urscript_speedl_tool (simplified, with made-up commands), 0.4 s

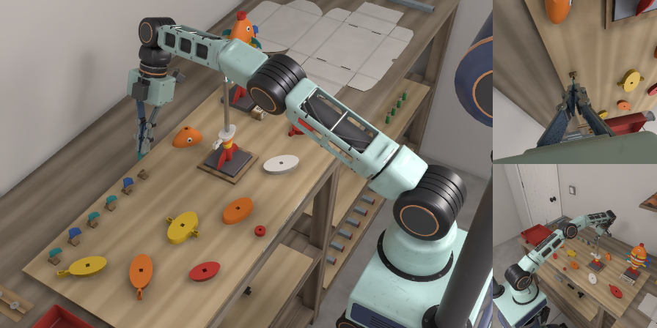R -253 1012 1099, -19 93 -33, 86 -1 -51, 2. Base. Camera 1121, 0 70 71, 100 0 0

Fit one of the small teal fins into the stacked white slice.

speedl(in_tool([-0.049, 0.046, 0.001, -0.18, 0.00, -0.45]), a=5)
rq_move(255)
set_base([0.000, 0.000, 0.000])
